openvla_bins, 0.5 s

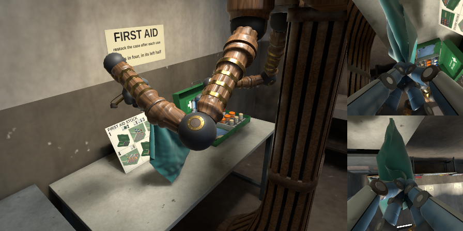R 128 29 1337, -34 80 -49, 38 -36 -85, 2, tips 0 -10 180, 8 3 183, -1 12 184, -11 -2 184. L -105 -28 1069, 38 57 73, -91 12 39, 0, tips 0 9 181, 10 0 184, 0 -10 184, -9 0 183. Base. Camera 1678, -5 -92 -40

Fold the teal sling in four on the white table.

149 92 121 145 142 121 0 128 128 128 128 128 128 128 128 128 128 128 128 130 159 115 119 112 118 0 128 128 128 128 128 128 128 128 128 128 128 128 128 128 128
